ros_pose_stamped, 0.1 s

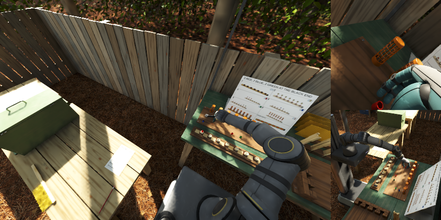R 611 124 26, 3 0 -100, 100 -1 3, 20, tips 12 23 105, 20 56 106, 5 56 105. Base. Camera 6 198 725, 54 33 -77, 52 -86 0
pose: {position: {x: 0.6114, y: 0.1237, z: 0.0263}, orientation: {x: 0.709, y: 0.705, z: 0.012, w: 0.011}}
gripper: {position: 0.0203}
thumb: {thumb_x: 0.0125, thumb_y: 0.0228, thumb_z: 0.1048}
index: {index_x: 0.0201, index_y: 0.0559, index_z: 0.1057}
middle: {middle_x: 0.0049, middle_y: 0.0556, middle_z: 0.1050}
base: {forward: 0.0000, left: 0.0000, turn_left: 0.000}

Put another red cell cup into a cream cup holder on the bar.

pose: {position: {x: 0.6114, y: 0.1237, z: 0.0256}, orientation: {x: 0.709, y: 0.705, z: 0.013, w: 0.011}}
thumb: {thumb_x: 0.0126, thumb_y: 0.0227, thumb_z: 0.1048}
index: {index_x: 0.0201, index_y: 0.0552, index_z: 0.1056}
middle: {middle_x: 0.0049, middle_y: 0.0557, middle_z: 0.1050}
base: {forward: -0.0001, left: 0.0000, turn_left: 0.000}
